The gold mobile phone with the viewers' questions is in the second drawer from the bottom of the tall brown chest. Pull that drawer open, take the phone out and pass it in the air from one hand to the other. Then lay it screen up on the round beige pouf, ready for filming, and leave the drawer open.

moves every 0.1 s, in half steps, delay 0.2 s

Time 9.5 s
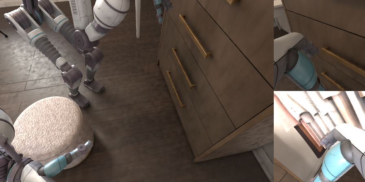C555 R473615263584533542547492412119t521486652i530630654m506630655e333628339 L536603440546587480461499408119t521513652i530370654m506370654e427642442

hold
R504504507503500501500t500503501i500497501m500496500 L502498492501502497500t500497501i500503501m500504500e508506514
R512508519507502503500t500507501i500493501m500493500 L505498478500504496500t500493501i500507501m500507500e524512535
R519516535510504505500t500510501i500490501m500490500 L509496461500506493500t500490501i500510501m500510500e540518553
R527522547513504506500t500510500i500490500m500490500 L514494447500510488500t500490500i500510500m500510500e553520566
R535530561519506507500t500510500i500491500m500489500 L520494429499514484500t500496500i500503500m500505500e569518577
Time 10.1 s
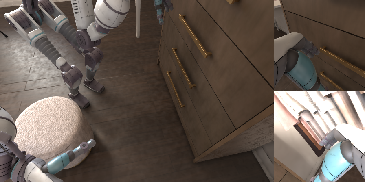C555 R475617267584533543546497411108t521494653i530621655m506623654e332628340 L537602435549585479459501409108t522506653i530379655m506377654e431644449

R542534573522506510500t500510500i500491500m500489500 L522494414500518481500t500496500i500503500m500505500e587512585
R549536583525506510500t500510500i500490500m500489500 L523494404501522478500t500496500m500501500e577504568
R551540586526508512500t500511500i500490500m500490500 L524496398501526478500t500485501i500509501m500504500e555500544
R549542587526508512500t500511500i500490500m500490500 L521498398500528477500t500499500i500501500m500502500e543498535
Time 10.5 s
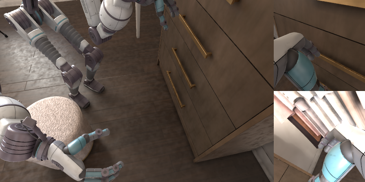C555 R484624283584531544542514410082t521507653i530609655m506609654e336634347 L542600418557578474449509414095t522499653i530384655m506384654e447647465

R549540587526508512500t500510500i500490500m500490500 L520502399501530476500t500497500i500501500m500502500e532498532
R550540589526508512500t500510500i500489500m500490500 L518506407502532477500t500506499i500498499e526500535
R550540589526508512500t500507500i500495500m500495500 L516508415502534477500e553494556
R549542587526508512500t500502500i500496500m500496500 L513510426502534477500e582486579
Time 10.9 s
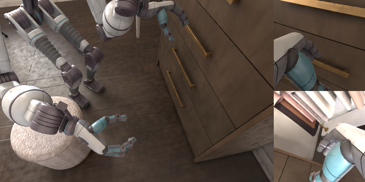C555 R494633302584530544533535413055t521520653i530595655m506596655e347642361 L547600396563569464435521427087t522494653i530387655m506386654e455647471

R552540588526506512500t500498500m500499500 L511512437506534480500e574482574
R552540588528506511500t500504499i500495499m500497499e536512536 L508514444507534481500e549486561
R551540586528508511500t500501500i500500499m500499500e518504506 L504510449507534481500e536488555
R548542586526508512500t500503500i500499500m500499500e516502499 L502508457510534482500e538484554
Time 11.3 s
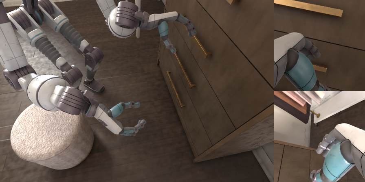C555 R505642321585528545525555420048t522522653i530591655m506592654e358647374 L549602381563561452424535445091t522498653i530387655m506386654e469644485

R549540587526506512500t500500501i500502500m500501500e523502500 L503504463514534484500
R550540589526506512500e525500494 L503500467515534486500
R549542587527508514500i500501500e530502496 L501494471518532487500
R549542587527508514500e531500486 L500488474520530487500
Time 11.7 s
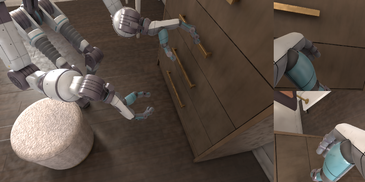C555 R516651340585526546515572432047t521524654i530591654m506592654e362648374 L550603372558559444419549468091t522498653i530387655m506386654e478640495

R550542589528506511500t500500499e531498478 L503480475523530488500
R549542587526506512500e536496478 L505472474526528489500
R549540587526506512500e540494473 L507464472527526490500
R549538587526508512500e547494481 L508456471529522494500
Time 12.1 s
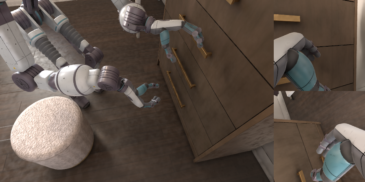C555 R527660359586524545504585447047t522524653i530592654m506592654e369648372 L550600366552564443420560495091t522498653i530387655m506386654e491632500

R548542586529508513500e550496490 L510452470532520494500
R549542587529506513500e555500518 L510450470532520494500
R550542585526506512500e559504546 L511450472530518496500
R547538584525506513500e557506561 L509452473526514496500
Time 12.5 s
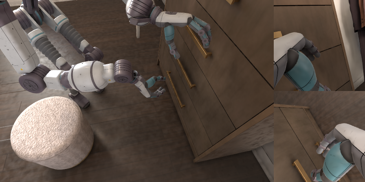C555 R538669378587522545493594466047t522524653i530592654m506592654e380647371 L551592360547574452424562521091t522498653i530386655m506386654e507621496

R544536579523506511500e553504559 L508460479520510497500
R538530566520506509500e545500550 L507472484516508499500
R531526554517506508500e535498542 L503480489512506500500
R521518539513504506500e525498529 L501488494
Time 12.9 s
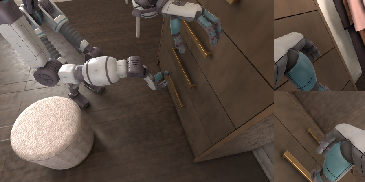C555 R547676395587521544485597483047t522524653i530592654m506592654e391648383 L553584356546580461428559537091t522498653i530386655m506386654e518612489

R514512527508502505500
R507506512
R503502505
R500500500500500500500
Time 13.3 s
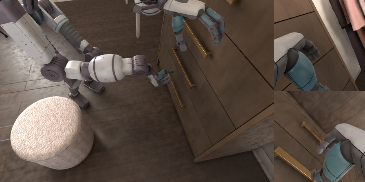C555 R551679401587521544481598490047t522524653i530592654m506592654e395647388 L553582355545581462429558539091t522498653i530386655m506386654e519610487

hold
hold
R506502501502500499500
R515506502502500496500
R531512504503500493500e520496490
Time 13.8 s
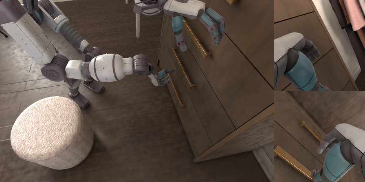C555 R551679401587521544482598491047t522524653i530592654m506592654e396647388 L553582355545581462429558539091t522498653i530386655m506386654e519610488

R542514507504502491500e527492472
R552518508505502490500e535488474
R558520511507500489500e543486483
R557516512505500490500e546484476
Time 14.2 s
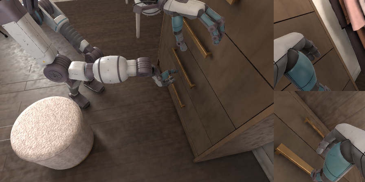C555 R560682403589514544488599494047t522524653i530592654m506592654e402646385 L553582355545581462429558539091t522498653i530386655m506386654e519610488

R550512509503500493500e544482475
R544506506e543482478
R540502508e541480475
R533500508500500500500e534482479
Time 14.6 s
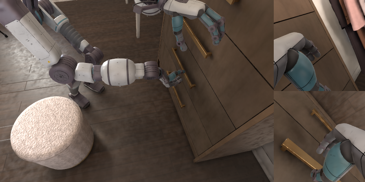C555 R571685405589507544493600497047t522524653i530592654m506592654e411642380 L553582355545581462429558539091t522498653i530386655m506386654e519610487

R523500502e524488490
R511500503e512494500
R504500502e504498502
hold
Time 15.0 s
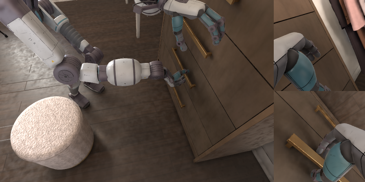C555 R577685406589507544494600497047t522524653i530592654m506592654e417639378 L553582355545581462429558539091t522498653i530386655m506386654e519610488

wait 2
Rt500503500i500497500m500497500
Rt500504500i500496500m500496500
Rt500504500i500496500m500496500
Rt500503500i500496500m500496500
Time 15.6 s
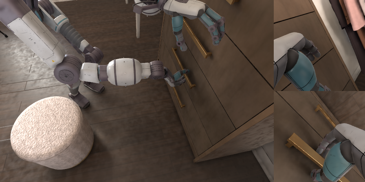C555 R577685406589507544493600497044t522526653i530590654m506590654e417639378 L553582355545581462429558539091t522498653i530386655m506386654e519610488

Rt500503500i500496500m500496500
Rt500503500i500496500m500496500
Rt500503500i500496500m500496500
Rt500503500i500496500m500496500
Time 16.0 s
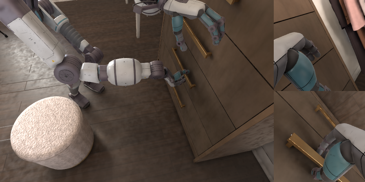C555 R577685406589507544493600497036t522529653i530585654m506586654e417639378 L553582355545581462429558539091t522498653i530386655m506386654e519610488

Rt500503500i500496500m500496500
Rt499503500i500496500m500496500
Rt499504500i500495500m500496500
Rt500504500i500495500m500496500
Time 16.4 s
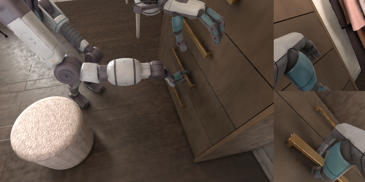C555 R577685406589507544493600497027t522533653i530580654m506581654e417639378 L553582355545581462429558539091t522498653i530386655m506386654e519610488

Rt500504500i500495500m500496500
Rt500499500i500495500m500496500
Rt500498500i500495500m500496500
Ri500495500m500501500
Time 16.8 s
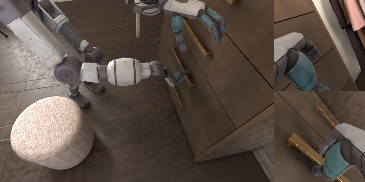C555 R577685406589507544494600497018t521536653i530573655m506575654e417639378 L553582355545581462429558539091t522498653i530386655m506386654e519610488

Rt500502500i500499500m499500500
Rt501516496i500491496m500496498
Rt503529491i500483492m501491496
Rt504535487i499478490m501488495
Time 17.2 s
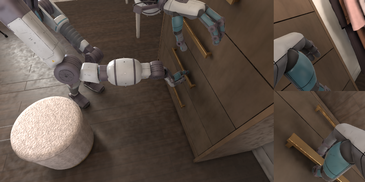C555 R577685406589507544493600497015t521536653i530570655m505574654e417639378 L553582355545581462429558539091t522498653i530386655m506386654e519610488

R491500496
R478500495m500488495
R457502491i501478490
R433502487t504533487
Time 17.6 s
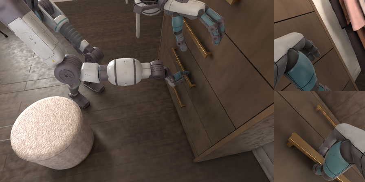C555 R577684406589507545494600497012t522539653i527570654m506574654e417639378 L553583355545581462429558539091t522498653i530386655m506386654e519610488

R410502483e411526477
R395502478e396526472
R385502477e386526471
R381502475e380522473
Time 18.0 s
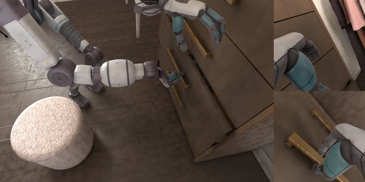C555 R564684403589508544493600496012t522539653i529570654m505574654e404643375 L553583355545581462429558539091t522498653i530386655m506386654e519610488

R379502476e380516473
R379502476e380508473
R379502476e382502472
R379502476e382498472
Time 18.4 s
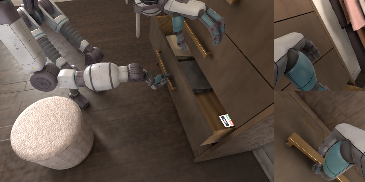C555 R543684399589508544493600496012t522539653i529570654m505574654e383647370 L553583355545581462429558539091t522498653i530386655m506386654e519610488

R379504476e382492472
R379502476e383486471
R381502475e383480471
R384502475e388476470
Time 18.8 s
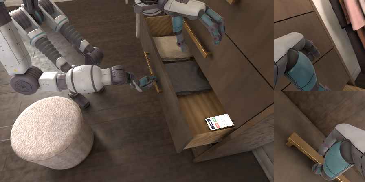C555 R522684395589508544493600496012t522539653i529570654m505574654e362646366 L553582355545581462429558539091t522498653i530386655m506386654e519610488

R393502479e398472471 L497498499
R406502480e411472473
R424502483e428474479
R441502487e445480482
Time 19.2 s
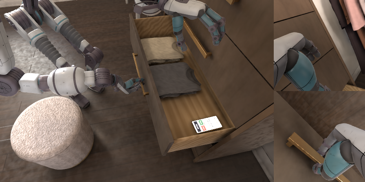C555 R503684391589507544494600496012t522539653i529570654m505574654e344641361 L553582355545581462429558539091t522498653i530386655m506386654e519610488

R460502492e462484488
R472502493e474490492
Re482492494
hold
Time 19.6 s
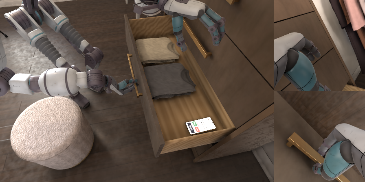C555 R498684390589507544494600496012t522539653i529570654m505574654e338639360 L553582355545581462429558539091t522498653i530386655m506386654e519610488

Rt503531488i500479491m501488495
Rt501516495i500490496m501494498 L500508500503500501500
Rt501500500i501500500m500499500 L506520501504502502500
Rt500499500i501500500m499500500 L510538501507504503500
Ri500500499m500500499 L515556502509506504500
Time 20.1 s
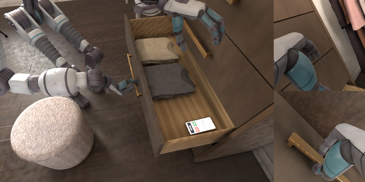C555 R498684390589507544494600496014t522538653i528571655m506574655e338639360 L554584355544581463429557540091t522498653i530386655m506386654e519611488

Rt499502499m500501499 L522574501512510504500e500498531
Rt500501499i500498499m500502499 L526588500514512503500e503496536
Rt500498499i500503499m500506499 L528598499514514501500e500498535
Rt499495499i500510499m500508500 L527604498516516499500e497498530
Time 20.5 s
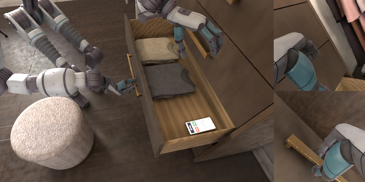C555 R496684390589507544494600497020t522534653i529575655m505576655e337639359 L556595355541585466429553547091t522498653i530386655m506386654e518611492

Rt499491500i501516500m500510501 L527606495516516499500e498498523
Rt499490500i501514500m500510500 L525606491515518498500e498498515
Rt500492500i501509500m500509500 L525606487516518495500e501498506
Rt500497500 L524606485517518497500e504496495
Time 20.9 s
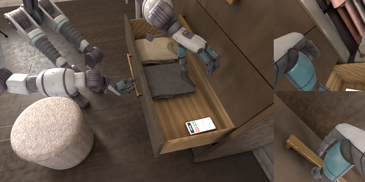C555 R495684390589507544493600497039t521527653i529587654m505586655e336639359 L563620354537589473436546562091t522498653i530386655m506386654e518610499

R492500498 L522604479517518497500e507496484
R482500497 L524602474518518496500
R468500494 L521602469521518499500
R457500491 L521598461522518501500
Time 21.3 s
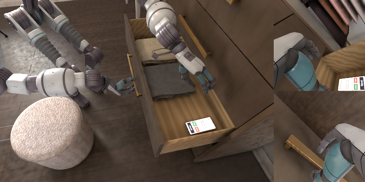C555 R494684389589507544493600497050t521522653i530593654m505593654e335638359 L568643351537591480447539575091t522498653i530386655m506386654e519610495

R453500489 L520598457523518502500e517482433
R454500491 L519596451524518504500e519476420
R465500493 L518588449524516509500
R476502496 L515580448523516511500
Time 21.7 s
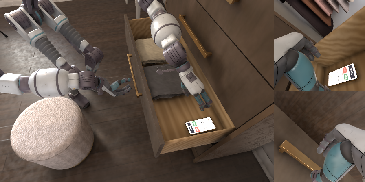C555 R486685388589508544493600497050t521522653i530593654m505593654e328635357 L571663344535593489457526586091t522498653i530386655m506386654e521608486

R489500497e489490490 L515566451521514511500
R494500499e496494493 L513554459517510508500
Re498498497 L507538470511506507500
L503524482508504505500
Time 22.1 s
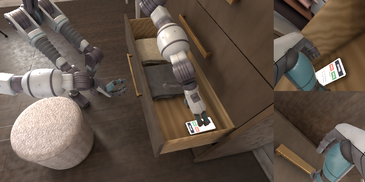C555 R481684387589507544493600497050t521522653i530593654m505593654e323632355 L575682332527596503467506594091t522498653i530386655m506386654e523601460

L503512489504502502500
hold
L499500498
hold
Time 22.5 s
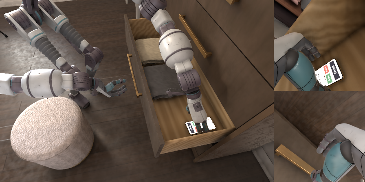C555 R481684387589507544493600497050t521522653i530593654m505593654e323632355 L576687329525597508469500595091t522498653i530386655m506386654e522600454

Lt500499500
L503508498500504500500t500503500i500497500m500497500
L508520498501508497500t500504500i500496500m500496500
L511532495501510494500
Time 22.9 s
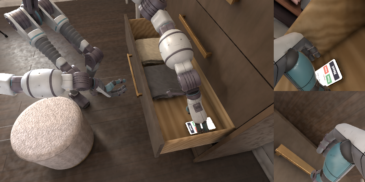C555 R481684387589507544493600497050t521522653i530593654m505593654e323632355 L576688329525597508470500595092t522498653i530386655m506386654e522600453

L513538494501510494500
L511540495502508496500
L506536499501504497500
L500532500
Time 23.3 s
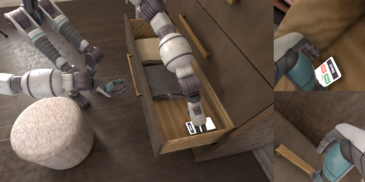C555 R481684387589507544493600497050t521522653i530593654m505593654e323632355 L578695328528596507476500597098t521502653i530383655m506383654e520600449

L497524499
L500516500
hold
hold
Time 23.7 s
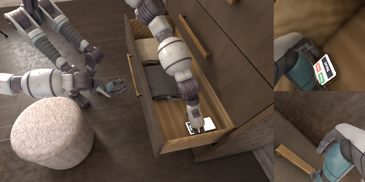C555 R481684387589507544493600497050t521522653i530593654m505593654e323632355 L578701327529596507477500597098t521502653i530383655m506383654e517602445

L500496500t500496500i500502500m500502500
L500492500t500492500i500506500m500506500
L500492500t500490500i500509500m500509500
Lt500489500i500510500m500510500
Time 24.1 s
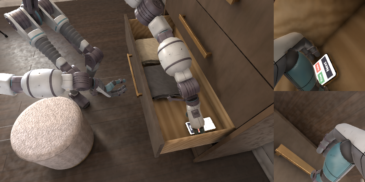C555 R481684387589507544493600497050t521522653i530593654m505593654e323632355 L578700328529595507477500597092t522498653i530385655m506385654e517602445

Lt500489500i500510500m500510500
Lt500489500i500510500m500511500
Lt500498500i500502500m500501500
Lt500497500i500502500m500499500
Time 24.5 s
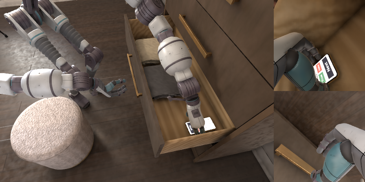C555 R481684387589507544493600497050t521522653i530593654m505593654e323632355 L578700327529595507477500597065t522484653i530398655m506399655e517602446

Lt500495500i500504500m500501500
Lt500494500i500505500
Li500505500m500504500
Lt500497500i500505500m500504500
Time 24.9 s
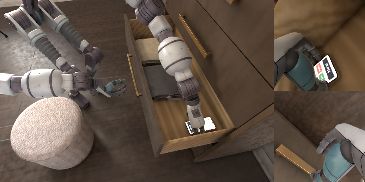C555 R481684387589507544493600497050t521522653i530593654m505593654e323632355 L578700327529595507477500597060t522480653i530401655m506399655e517602446

Lt500496500
Lt500495500m500503500
Li500505499
Lt500494499
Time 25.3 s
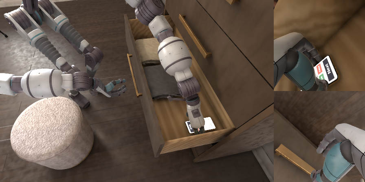C555 R481684387589507544493600497050t521522653i530593654m505593654e323632355 L578700328529595507477500597055t521479653i529403655m506404655e517602446

Lt500493499i500505499m500501499
L500504500t500495499i500503500
L500504500t500497500i500500501m500499500
Lt500499500
Li501499500
Lt501500500i501498500
Lt500497500i500499500
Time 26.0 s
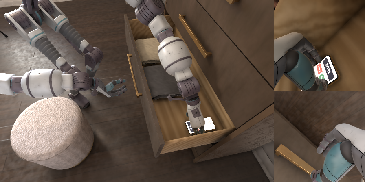C555 R481684387589507544493600497050t521522653i530593654m505593654e323632355 L578699328529595506477501597051t521478653i530407654m506405654e518602446

L500510500t501487498i500506499m500504499
L500516500t501486498i500507499
Lt501485497
Lt502484497i500508499
L501516502t502483497m500501500
Lt502482497i500509499
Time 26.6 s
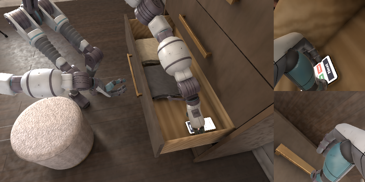C555 R481684387589507544494600497050t521522653i530593654m505593654e323632355 L578699327529595506477501597049t521478653i529408654m506409653e517602445

hold
Lt502480497i500510499m500501500
L501512502
L501510502t502478496i501511498m500502500
L501506502
L500504500t502477495i500513497e505492497
L496502500501498502500e504494500
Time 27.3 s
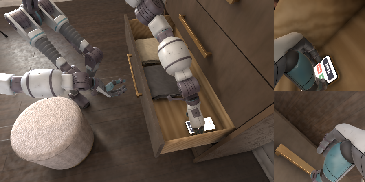C555 R481684387589507544494600497050t521522653i530593654m505593654e323632355 L578699328529596506477501597047t521477653i529407654m506411653e518602446

L491500501500494504500t503476494i500515497m500501499
L485498502499488506500
L477498505499484506500
L472498508498482508500t501490498i500511498m500508499
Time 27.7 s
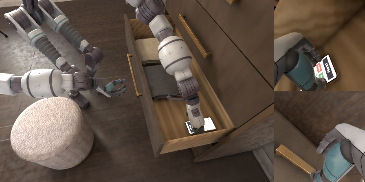C555 R481684387589507544493600497050t521522653i530593654m505593654e323632355 L577699328527596507474500597027t522461650i529414653m506412653e518602447

L470498509496480509500i500509499
L481500507497484507500t500494499i500508499m500508499
Lt498517506i500489504m500495503
Lt498514506i500491504m500497503
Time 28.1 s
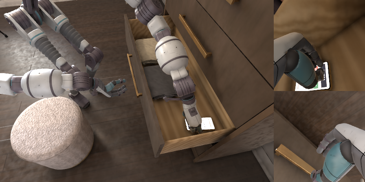C555 R481684387589507544493600497050t521522653i530593654m505593654e323632355 L572699330521597508463500593005t524448647i530427650m506419652e517605451

L500500500t498509505i500496503m500501502
Lt499499501
Lt500495500i500504500m500505500
Lt500498500i500502500m500502500
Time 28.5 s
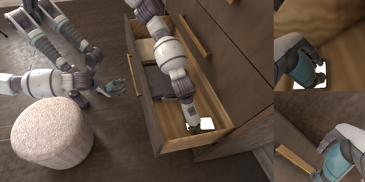C555 R481684387589507544493600497050t521522653i530593654m505593654e323632355 L571699330519598508460500591021t521461653i529421654m506418654e517606452

Lt500507500i500496500m500498500
Lt500512500i501491500m500493500
Lt500514500i501486500m500490500
L500500500t500512500i501482500m500489500
